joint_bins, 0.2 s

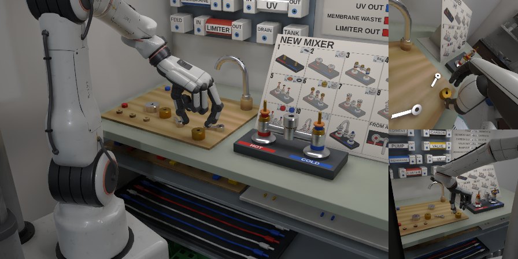R joints -36 -2 120 -67 86 88, 483 122 71, 3 -5 -100, 50 -87 6, 49, tips 21 31 176, 34 101 178, 8 101 178, -14 57 94, -30 55 84. Torso joints 387. Base. Camera -274 -738 587, 59 68 -43, 74 -67 -4

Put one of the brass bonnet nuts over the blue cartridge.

128 129 128 128 127 129 92 128 128 128 128 128 128 129 128 128 128 128 128 128 128 128 128 128 128 128
